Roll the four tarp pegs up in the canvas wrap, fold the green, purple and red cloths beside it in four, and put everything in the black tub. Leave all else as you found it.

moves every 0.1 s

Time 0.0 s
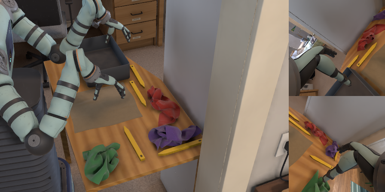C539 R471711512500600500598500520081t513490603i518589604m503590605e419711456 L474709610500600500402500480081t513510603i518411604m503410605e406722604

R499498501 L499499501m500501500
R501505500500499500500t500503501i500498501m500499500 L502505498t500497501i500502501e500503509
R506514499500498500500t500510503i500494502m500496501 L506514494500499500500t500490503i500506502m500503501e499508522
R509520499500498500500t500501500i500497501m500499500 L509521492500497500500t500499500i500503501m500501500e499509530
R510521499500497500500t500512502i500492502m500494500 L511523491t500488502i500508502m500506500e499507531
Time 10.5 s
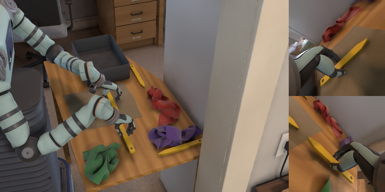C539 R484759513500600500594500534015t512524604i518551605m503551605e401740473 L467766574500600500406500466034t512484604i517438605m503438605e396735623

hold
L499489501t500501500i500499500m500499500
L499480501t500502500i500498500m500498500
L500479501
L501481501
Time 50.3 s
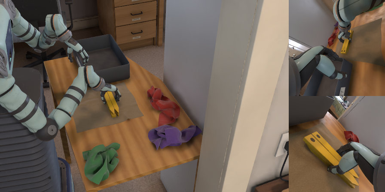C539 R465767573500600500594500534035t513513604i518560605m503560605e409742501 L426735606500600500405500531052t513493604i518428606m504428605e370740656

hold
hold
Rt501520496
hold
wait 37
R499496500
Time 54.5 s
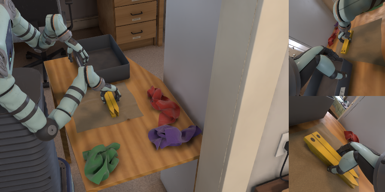C539 R465767573500600500594500534035t513513604i518560605m503560605e409742501 L426735606500600500405500531052t513493604i518428606m504428605e370740656

R499494499
R498494499
R497495499
R496496499
R494497498
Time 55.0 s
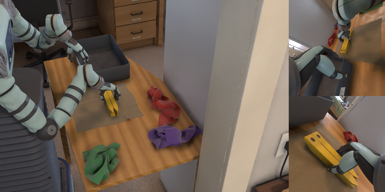C539 R464765573500600500594500534035t513513604i518560605m503560605e409742501 L426735606500600500405500531052t513493604i518428606m504428605e370740656

R490498496
R487499495
R486498495e494503494
R485498494
R486498494
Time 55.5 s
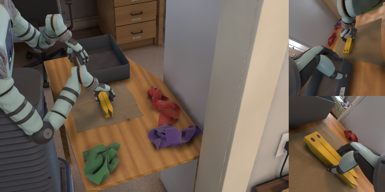C539 R458765571501600500594499534035t513513604i518560605m503560605e405745499 L426735606500600500405500531052t513493604i518428606m504428605e370740656

R487499495
R489498496
R492499497
R495500498
R497501499
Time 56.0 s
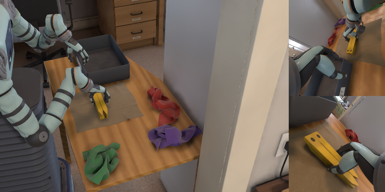C539 R453765569500600500594500534035t513513604i518560605m503560605e401746497 L426735606500600500405500531052t513493604i518428606m504428605e370740656

R498502499
R499502499
hold
Rt501515497i499491498m500494498
Rt500505500i500497500m500498500
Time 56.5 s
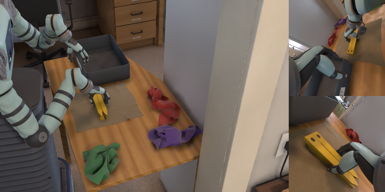C539 R453766569500600500594500534035t513513604i518560605m503560605e401746496 L426735606500600500405500531052t513493604i518428606m504428605e370740656

Rt500499500i500501500m500501500
Rt500499500i500501500m500501500
Rt500499500i500502500m500502500
Rt500498500i500502500m500502500
Rt500495500i500507500m500507500
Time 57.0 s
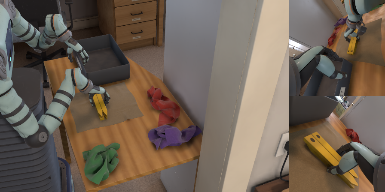C539 R453766569500600500594500534040t513510605i518563605m503563606e401746496 L426735606500600500405500531052t513493604i518428606m504428605e370740656

Rt500495500i500508500m500509500
Rt500498500i500507500
hold
hold
hold
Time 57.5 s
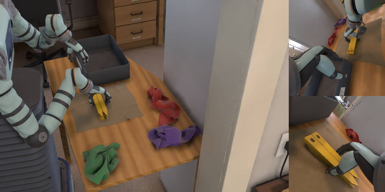C539 R453766569500600500594500534052t513506605i518571605m503571606e401746497 L426735606500600500405500531052t513493604i518428606m504428605e370740656

R499487499t499500500i500501500m500501500 Lt500499500i500501500m500501500
R499475499
R499475498
R499481497500499500500t500499500i500501500m500501500e504498504
R498488493500493500500e507496491
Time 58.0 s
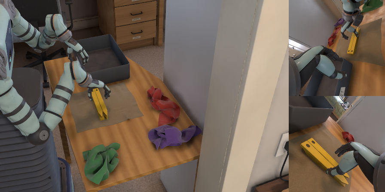C539 R453757568500600500593500536054t513506605i518572605m503572606e401746500 L426735606500600500405500531050t513492604i518429606m504429605e370740656

R496494489500487500500i500501500m500501500e507495479 L499499498500501500500t500501500m500499500
R494497483500484500500 L500500495500502500500
R491497477500484500500t500499500i500501500m500501500 L500502492500503500500t500502500i500499500
R489497473500484500500 L500505488501504500500m500499500
R488497472500484500500t500499500m500501500 L499508484501504500500t500502500i500498500m500498500
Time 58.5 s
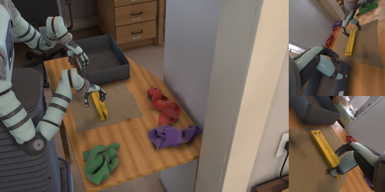C539 R449755556501600500579499562056t513505605i518573605m503574605e402743483 L427737602500600500407499536053t512493604i518428606m504428605e371741655

R487498472500484500500 L499510481500504499500
R488498473500484500500t500499500i499501500m500501500 L499511480500504499500t500502500i500498500m500498500
R489498477500484501500 L499513481500504500500
R490499481500485501500i500501500 L498514483500504500500e494506488
R491501485500487500500 L497515485499504500500
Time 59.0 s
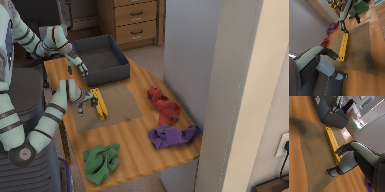C539 R443755544500600500557499582057t513504605i518574605m503574605e398735464 L427745592500600501410500543057t512495604i518426606m503426605e369744648

R491502488500489500500 L495516486499504499500
R491505490500490500500 L492519487500504499500
R492507491500490500500 L490521487500505499500
R493508492501490500500 L490522488499505500500
R493509493501490500500 L491521490499505500500
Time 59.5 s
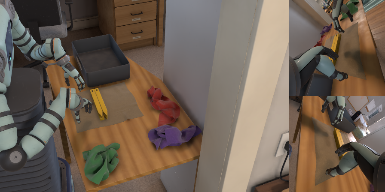C539 R439759539501600501542499591057t513504605i518574605m503574605e393731456 L423755585501600500413501550057t512495604i518426606m503426605e362747647

R495510495500490500500 L492519492499505499500
R497509497500490500500 L494516495499504499500
R498507499500494500500 L497513498
R499506500 L499510500500501500500
R499506500 L499508501
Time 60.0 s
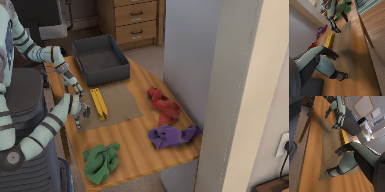C539 R438764537500600502529498596057t513504605i518574605m503574605e392730454 L421765583502600499416502555057t512495604i518426606m503426605e357747649

R499506500 L499507501
R499505501 L499506500
R499505501 L499504500
Re496504503
R499500500 Lt501501500
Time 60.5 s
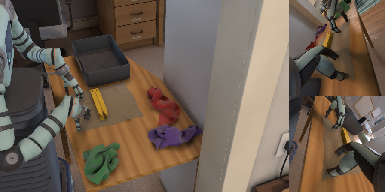C539 R438767537500600502529498596057t512504605i518574605m503574605e390732455 L421767583502600500416502555057t512495604i518426606m503426605e357747650

hold
L499501500
hold
R499500500502500499500t501499500 L499501501499500499500
R499501499503500499500t501502500i500498500m500498500 L499502501498500498500t501498500i500501500m500502500
R499501500502500499500t501508500i500495500m500497500 Lt501494500
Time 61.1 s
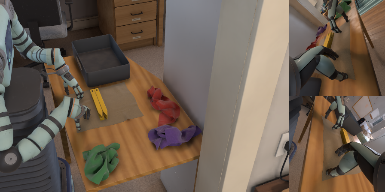C539 R438767537501600503529496596056t512505604i518573605m503574605e389732455 L421767583503600498416503555056t512495604i518426606m503426605e356746650

Rt501517499i499489500m500494499 L499502500t501486500i500507500m500504500
Rt501505500i500498500m500499500 Lt502479498i500511499m500506499
Rt501501500i500501500m500499500 Lt501497501i500500499m500502500
R501501501t501497500 Lt501502500i500498500
Rt501500500i500499500m500497500 L502502499t501504500i500499500m500501500
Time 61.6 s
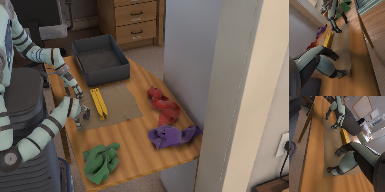C539 R438767537501600503529496596047t512510604i518570605m503570605e389732455 L421767583503600498416503555044t512487604i518431605m503430605e356746650

R501501501t501503500i500497500m500499500 Lt501504500m500502500
R500501502t501510499i500493499m500497499 L501502499t500499501m500503500
R500501503t500503501i500497500m500496500 L501502499t501497501i500502500m500501500
R501501503t500510500i500495500m500496500 L502502499t501488499i500507499m500503499
R501501503t500501500i500499500m500499500 L503502499t502476496i500514498m500506499
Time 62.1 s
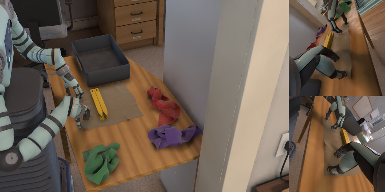C539 R438767538501600503529496596037t513514604i518563605m503565605e390732456 L422767582503600498416503555038t512487604i518437605m504434605e357747649

R501501504t500504500i500496500m500495500 L503502499t503471493i500515497m500508498
R502501505t501507499i500495499m500497499 L503502498t504469489i499518495m500511498
R501501505t502522495i500486497m500493498 L503500498t503477490i499516495m500512498
R500501505t503535488i499479493m500489497 L503499498t501489496i500510497
R500500504t503532487i499480493m500488497 L503499498t501495499i500507499m500505500
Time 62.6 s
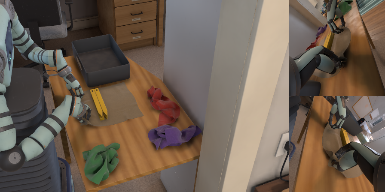C539 R439768540501600504529496596002t514537599i517548602m503555603e391733458 L424768581503600498416504555000t514460599i517451602m504449602e358747649

R500499503t502517493i500488496m500491498 Lt500500501i500504500m500501501
Rt502507498i500491498m500496500 Lt499503502i500502500
Rt501500502i500494499m500500502 Lt499504503i500500501m500499502
R499498500t500497503i500495500 Lt499505503i500498502
Rt500495503i500496500 Lt499505502
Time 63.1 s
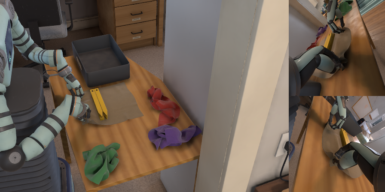C539 R439767541501600504529496595000t513537601i518547604m503551604e391734458 L424767580503600498416504555000t513464602i517453604m504450604e359747648

Rt500495502i500498500m500499501
Rt500496502 Lt500504502i501498501
Rt500496502i500501501m500500501 Lt500504502i501497501
Lt500505502m500499501
Rt500497501
hold
Rm500499500
Rt500496501i500502500m500501500 L499501500t499506502i500497501
Rt500494501i500505500m500502500 Lt499508502i500495501m500498501
Rt500493501i500507500m500503500 L500501500t499510502i500495501m500497501
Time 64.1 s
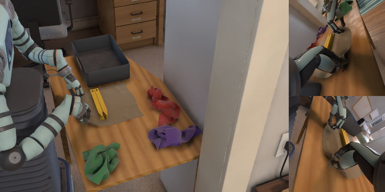C539 R439767541501600504529496595006t513531603i518549605m503551605e391734458 L424767580503600498416504555004t513466603i518451605m504449605e359747648

Rt500493501 Li500495501
Rt500493501 L499501501t500510502i500496501m500497501
Rt500493501 Lt500511501i500496500
Rt500493502 Lt500511501i500497500m500498500
Rt500498501i500499500m500498500 Lt500503501i500503500m500502500
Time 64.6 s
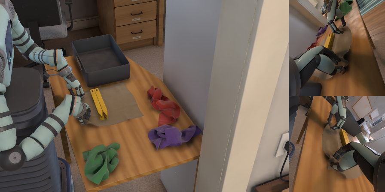C539 R439767541501600504529496595015t513526604i518554605m503553605e391734458 L424767580503600498416504555015t513473603i518445605m504446605e359747648

Rt500502501i500497500m500497500 L499501500t500496500i500504499m500502499
R500500500 Lt502483495i500512496m500507498
R500500501t500499500i500500501m500501500 Lt504471486i499519491m500510495
Rt501513496i500493498m500496499 Lt504472485i499518491m500510495
Rt503524490i499485494m501492497 Lt503482490i499513494m500506497
